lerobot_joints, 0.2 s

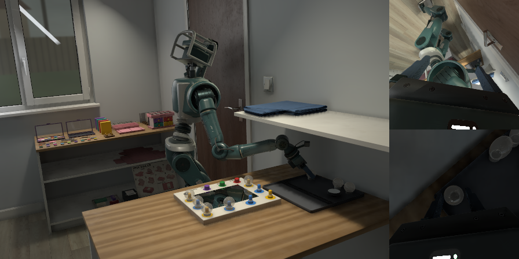R joints 5 32 24 86 -146 65 -11, 489 -556 32, 62 -15 -77, -23 -97 1, 54. L joints 153 -6 76 125 20 105 126, 101 362 417, 14 -57 -81, 84 -37 40, 110. Torso joints 380. Base. Camera -270 -2020 618, 14 97 -21, 99 -15 -6
{"right_j1.pos": 5.4, "right_j2.pos": 31.9, "right_j3.pos": 23.9, "right_j4.pos": 85.8, "right_j5.pos": -146.4, "right_j6.pos": 64.6, "right_j7.pos": -11.0, "right_grip.pos": 49, "left_j1.pos": 152.9, "left_j2.pos": -6.0, "left_j3.pos": 76.0, "left_j4.pos": 125.3, "left_j5.pos": 19.7, "left_j6.pos": 104.7, "left_j7.pos": 125.6, "left_grip.pos": 100, "t1.pos": 380.5, "forward.pos": 0.0, "left.pos": 0.0, "turn_left.pos": 0.0}

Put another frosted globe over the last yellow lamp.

{"right_j1.pos": 5.7, "right_j2.pos": 31.9, "right_j3.pos": 23.6, "right_j4.pos": 85.0, "right_j5.pos": -146.5, "right_j6.pos": 64.0, "right_j7.pos": -11.2, "right_grip.pos": 49, "left_j1.pos": 152.9, "left_j2.pos": -6.1, "left_j3.pos": 76.0, "left_j4.pos": 125.3, "left_j5.pos": 19.7, "left_j6.pos": 104.7, "left_j7.pos": 125.6, "left_grip.pos": 100, "t1.pos": 380.5, "forward.pos": 0.0, "left.pos": 0.1, "turn_left.pos": 0.0}
